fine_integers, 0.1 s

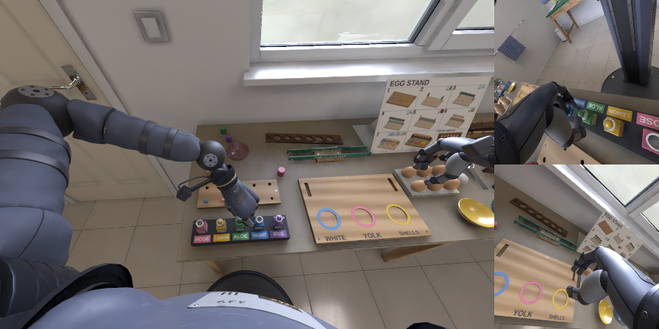R 439 -380 1033, 0 0 -100, 100 0 0, 29, tips 15 25 124, 23 69 125, 6 69 125, -10 40 66, -22 39 59. L 317 62 869, 0 0 -100, 54 84 0, 10, tips 18 -30 106, 18 -64 108, 6 -44 71, -10 -40 62, -22 -40 56. Base. Head 9 53. Camera 124 11 1396, 60 9 -79, 15 -99 0
43942,-38048,103342,-22201,-22184,-18,2918,1477,2478,12429,2333,6889,12502,624,6903,12496,-987,3990,6602,-2164,3884,5932,31700,6181,86945,-8848,-30116,-35,978,1769,-2951,10629,1752,-6427,10799,635,-4431,7063,-1003,-4035,6199,-2153,-3992,5614,0,0,0,1552,9184

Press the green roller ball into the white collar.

43933,-38037,103348,-22202,-22185,-17,2910,1464,2485,12428,2341,6874,12486,622,6909,12493,-992,3997,6564,-2147,3884,5934,31699,6178,86885,-8850,-30114,-36,199,1769,-3395,10628,1853,-5971,10797,633,-4331,7417,-1000,-4028,6580,-2097,-3857,6004,-8,0,-3,1549,9182
